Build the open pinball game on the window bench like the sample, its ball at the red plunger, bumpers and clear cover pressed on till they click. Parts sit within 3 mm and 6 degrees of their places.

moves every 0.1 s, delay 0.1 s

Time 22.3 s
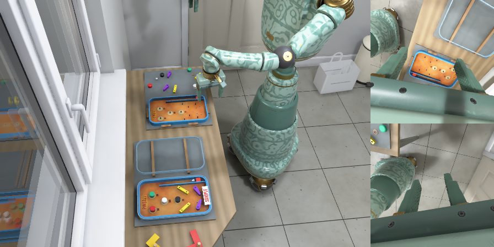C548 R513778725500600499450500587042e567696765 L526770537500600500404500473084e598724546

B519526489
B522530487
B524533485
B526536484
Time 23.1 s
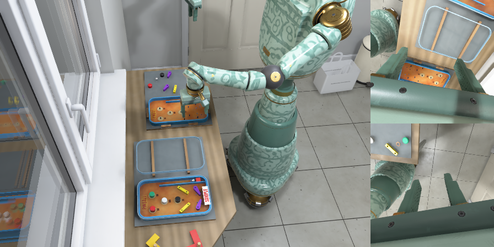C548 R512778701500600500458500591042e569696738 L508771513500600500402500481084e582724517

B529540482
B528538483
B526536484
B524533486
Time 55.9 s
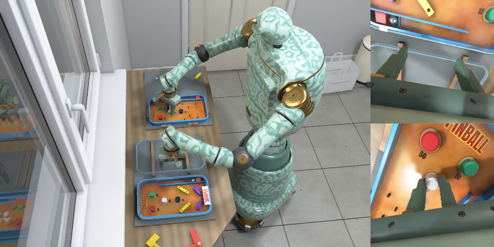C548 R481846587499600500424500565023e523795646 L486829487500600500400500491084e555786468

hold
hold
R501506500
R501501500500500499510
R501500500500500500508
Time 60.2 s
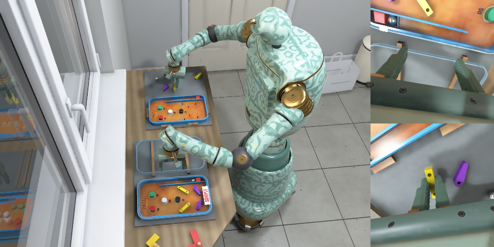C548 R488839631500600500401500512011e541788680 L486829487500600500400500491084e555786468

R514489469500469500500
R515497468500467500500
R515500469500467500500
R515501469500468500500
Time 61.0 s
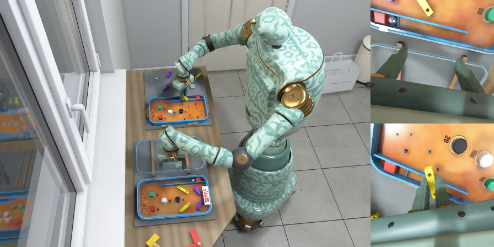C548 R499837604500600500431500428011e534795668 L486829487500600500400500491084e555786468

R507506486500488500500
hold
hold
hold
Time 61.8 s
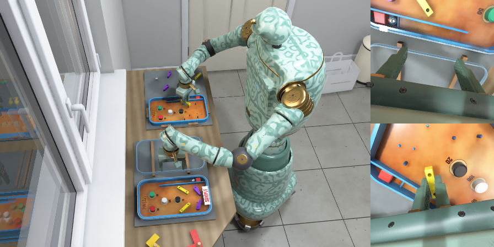C548 R501842600500600500442500418011e534799663 L486829487500600500400500491084e555786468

R501507500
R501507500
R500506500
R500504500
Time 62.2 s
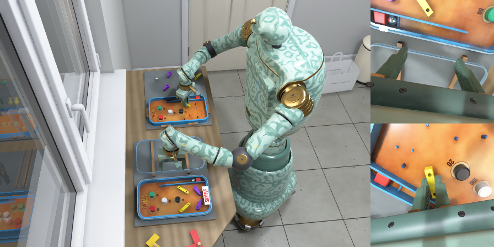C548 R501845600500600500442500418011e536801662 L486829487500600500400500491084e555786468

hold
R501500500
hold
R500500500500499500500
hold
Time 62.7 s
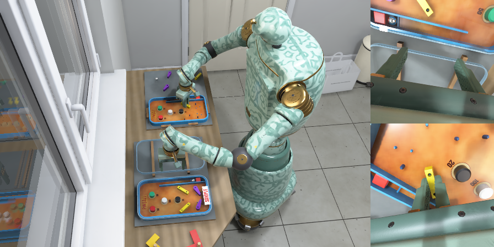C548 R501846600500600500443500418011e536801662 L486829487500600500400500491084e555786468

hold
R501500500500500500510
R501500500500500500508
hold
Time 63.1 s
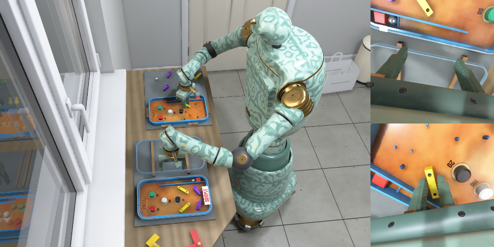C548 R501846600500600500443500418021e536801662 L486829487500600500400500491084e555786468

R500499500
R500497500
R501485501500501500500
R502473505500504500511
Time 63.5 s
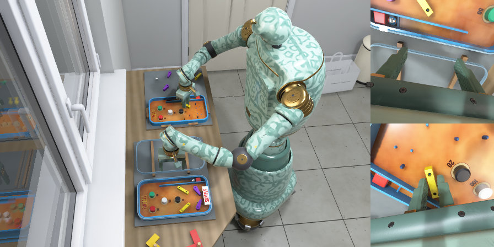C548 R501845600500600500443500418019e536801662 L486829487500600500400500491084e555786468

R506474520500515500500
R512482535500526500500e512481535
R515491542500531499500e521483540
R515498543500532499500e525482539
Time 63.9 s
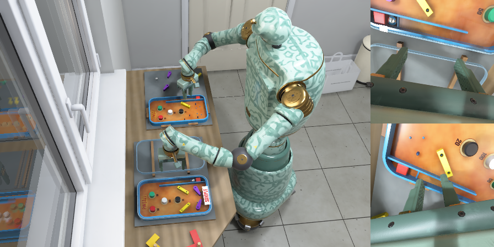C548 R505835610499600500423500436030e536794671 L486829487500600500400500491084e555786468

R514501541500533499500
R513501539500533500500
R513500539500533500500
R513500539500533499500
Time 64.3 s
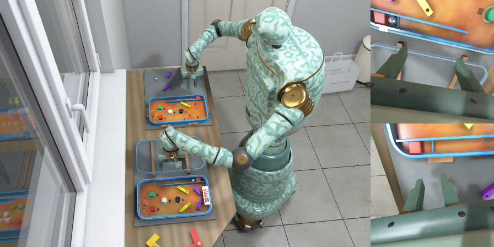C548 R510836627499600500402499479030e547784687 L486829487500600500400500491084e555786468

R513500539500532499500
R513501540501532499500
R514503541501531499500
R514505541500530500500
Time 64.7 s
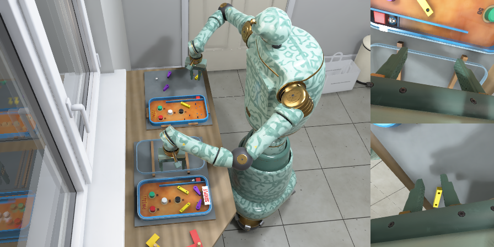C548 R516836644500600500404500528030e557767699 L486829487500600500400500491084e555786468

R512507535500524500500
R509507527500518500500
R506505515500510500500
R502501506
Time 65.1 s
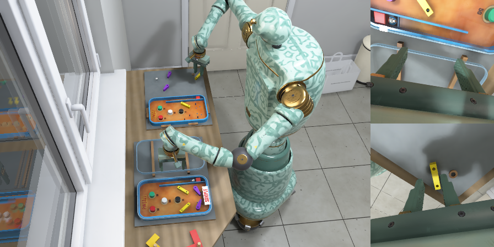C548 R520839658500600500418500557030e561745702 L486829487500600500400500491084e555786468

hold
hold
R499508500
R498515500
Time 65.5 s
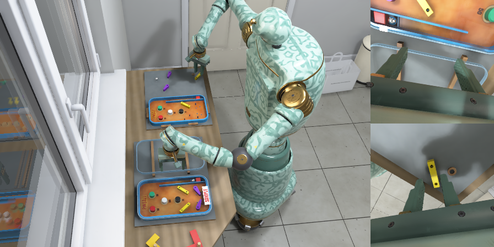C548 R520839658500600500418500558030e562743702 L486829487500600500400500491084e555786468

R498518500
R499515500500499500500
R501509500
hold
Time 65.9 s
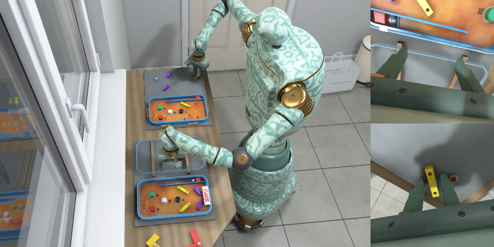C548 R520847658500600500418500557030e561751702 L486829487500600500400500491084e555786468

hold
R500499499500500500470
hold
hold
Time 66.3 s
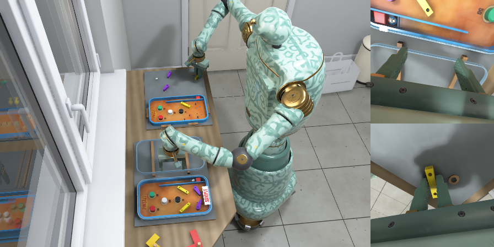C548 R520847658500600500418500557011e561752702 L486829487500600500400500491084e555786468

hold
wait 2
R501485500
R500472497
R497470482500501500500
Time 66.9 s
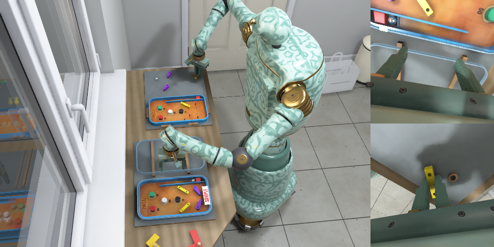C548 R520843658500600500418500557011e561749702 L485829487500600500400500491084e555786468

R493478465500502500500
R491488455500503499500
R490497450500503499500
R489500448500503500500
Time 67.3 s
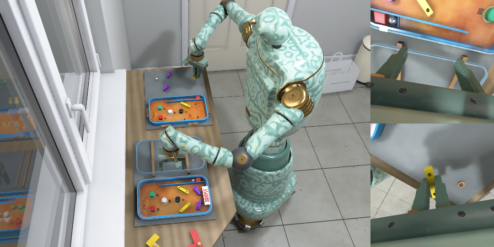C548 R517835643501600500420501560011e560760701 L486829487500600500400500491084e555786468

R489500447500503501500
R489500447500504501500
R489500448500504501500
R490500449500503500500
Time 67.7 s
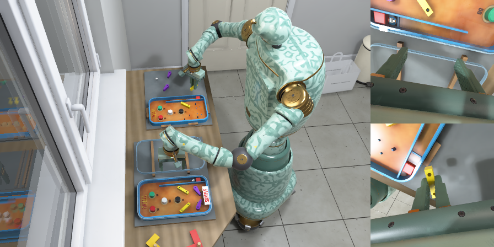C548 R512835621500600500423500564011e547786687 L486829487500600500400500491084e555786468

R490500449500503500500
R490500449500504500500
R490500449499504500500e474512454
R491502450499503500500e480512454
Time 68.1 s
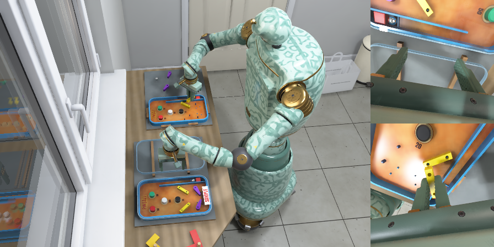C548 R507836599500600501427500568011e533793668 L486829487500600500400500491084e555786468

R491505454499503501500e485510456
R492508463e492509464
R495510473e498509473
R498506485499501500500e500506485
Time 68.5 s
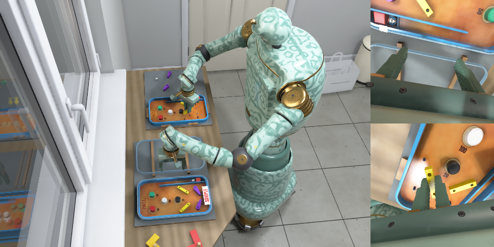C548 R504838581500600500429500570011e526797649 L486829487500600500400500491084e555786468

hold
hold
hold
R500500501
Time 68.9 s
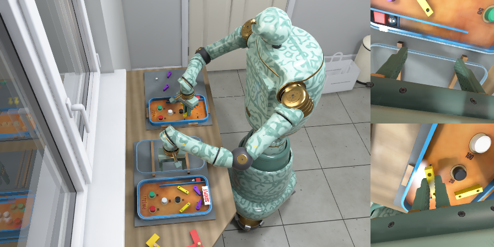C548 R503839578500600500429500571011e526799645 L486829487500600500400500491084e555786468

hold
R500502500
R501506500
R501508500
R500508500
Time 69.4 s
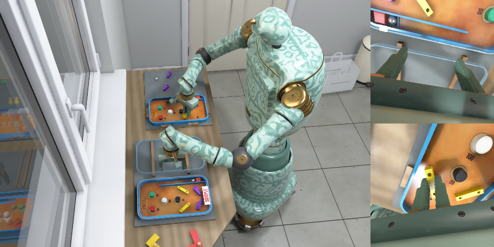C548 R503841578500600500429500571011e526800645 L486829487500600500400500491084e555786468

R500508500
R501507500
R501506500
R501505500
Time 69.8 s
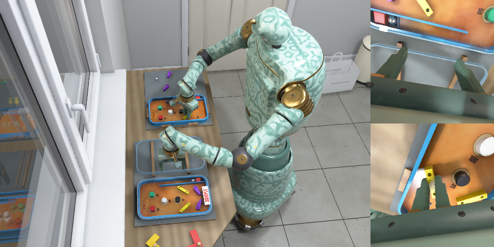C548 R503845578500600500429500571011e528802645 L486829487500600500400500491084e555786468

R500503500
R500501500
hold
hold
R501499500500500500510
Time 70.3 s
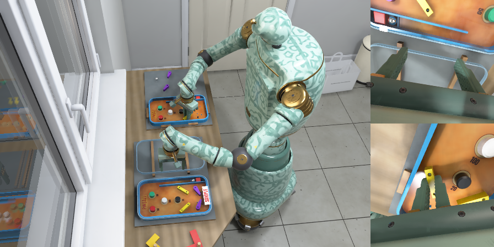C548 R503846578500600500429501571011e529803645 L486829487500600500400500491084e555786468

R501499500500500500508
hold
hold
R500497501
R500484502
